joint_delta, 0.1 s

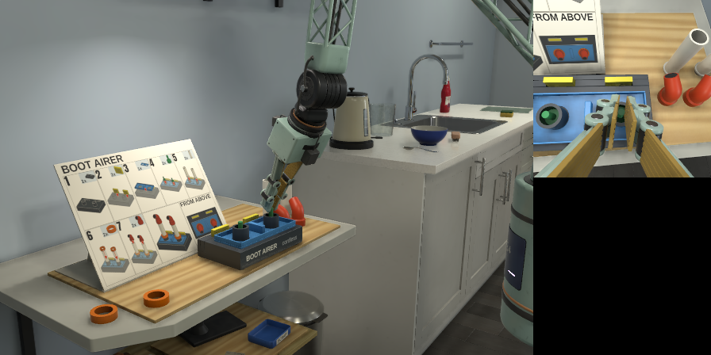R joints 0 39 134 -133 25 -10, 704 -105 130, 39 -31 -87, -63 -78 0, 10. Torso joints 179. Base. Camera 486 1211 518, 17 -96 -24, -99 -17 0

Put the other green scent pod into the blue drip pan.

R500505500491504510497 B500500500
